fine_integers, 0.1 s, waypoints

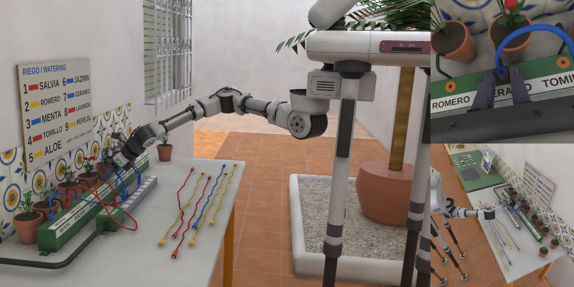R 957 118 94, 69 11 -71, 16 -99 1, 23. Base. Camera 89 1435 592, 31 -92 -23, -95 -32 2
95750,11814,9358,-28499,-2316,-11677,2264,0,0,0

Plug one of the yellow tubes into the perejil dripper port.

95265,11734,9880,-28501,-2319,-11629,2264,-2,14,-1
